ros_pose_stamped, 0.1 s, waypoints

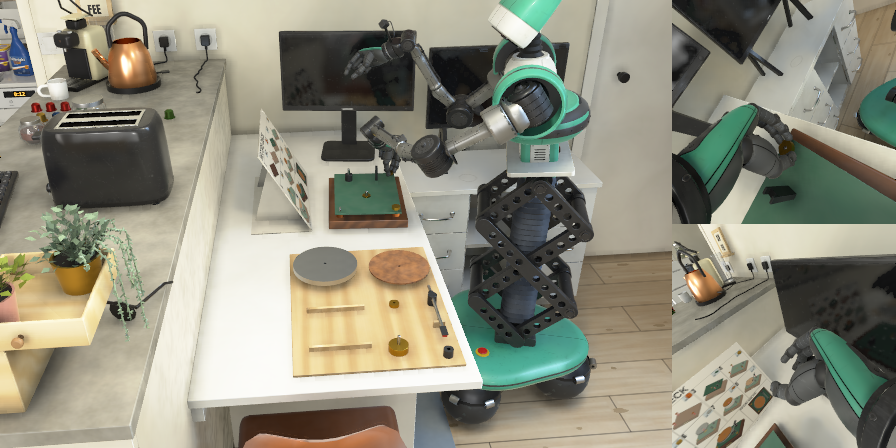R 603 -199 382, 59 50 -64, 65 -76 1, 20, tips 14 23 124, 15 71 126, 7 44 74, -10 40 66, -22 39 59. L 448 -108 71, 1 -2 -100, 36 93 -2, 17, tips 17 -31 124, 23 -61 124, 5 -65 125, -10 -43 56, -22 -42 51. Base. Camera 184 1952 1034, 19 -85 -49, -98 -21 -2
right_pose: {position: {x: 0.6034, y: -0.1987, z: 0.3822}, orientation: {x: -0.849, y: -0.313, z: -0.402, w: 0.144}}
right_gripper: {position: 0.0195}
right_thumb: {thumb_x: 0.0145, thumb_y: 0.0227, thumb_z: 0.1244}
right_index: {index_x: 0.0148, index_y: 0.0706, index_z: 0.1256}
right_middle: {middle_x: 0.0066, middle_y: 0.0439, middle_z: 0.0739}
right_ring: {ring_x: -0.0098, ring_y: 0.0402, ring_z: 0.0660}
right_little: {little_x: -0.0217, little_y: 0.0393, little_z: 0.0592}
left_pose: {position: {x: 0.4478, y: -0.1078, z: 0.0709}, orientation: {x: 0.182, y: 0.983, z: -0.010, w: 0.007}}
left_gripper: {position: 0.0170}
left_thumb: {thumb_x: 0.0167, thumb_y: -0.0309, thumb_z: 0.1236}
left_index: {index_x: 0.0232, index_y: -0.0612, index_z: 0.1243}
left_middle: {middle_x: 0.0055, middle_y: -0.0647, middle_z: 0.1254}
left_ring: {ring_x: -0.0104, ring_y: -0.0427, ring_z: 0.0559}
left_little: {little_x: -0.0219, little_y: -0.0420, little_z: 0.0511}
base: {forward: 0.0000, left: 0.0000, turn_left: 0.000}

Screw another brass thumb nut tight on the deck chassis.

right_pose: {position: {x: 0.6041, y: -0.1989, z: 0.3817}, orientation: {x: -0.847, y: -0.311, z: -0.405, w: 0.146}}
right_gripper: {position: 0.0190}
right_thumb: {thumb_x: 0.0146, thumb_y: 0.0228, thumb_z: 0.1244}
right_index: {index_x: 0.0147, index_y: 0.0703, index_z: 0.1255}
right_middle: {middle_x: 0.0066, middle_y: 0.0440, middle_z: 0.0741}
right_ring: {ring_x: -0.0099, ring_y: 0.0403, ring_z: 0.0653}
right_little: {little_x: -0.0213, little_y: 0.0393, little_z: 0.0586}
left_pose: {position: {x: 0.4511, y: -0.1078, z: 0.0705}, orientation: {x: 0.280, y: 0.960, z: -0.007, w: 0.006}}
left_gripper: {position: 0.0031}
left_thumb: {thumb_x: 0.0127, thumb_y: -0.0509, thumb_z: 0.1156}
left_index: {index_x: 0.0219, index_y: -0.0540, index_z: 0.1218}
left_middle: {middle_x: 0.0055, middle_y: -0.0507, middle_z: 0.1194}
left_ring: {ring_x: -0.0106, ring_y: -0.0431, ring_z: 0.0557}
left_little: {little_x: -0.0214, little_y: -0.0415, little_z: 0.0516}
base: {forward: 0.0001, left: -0.0004, turn_left: 0.000}
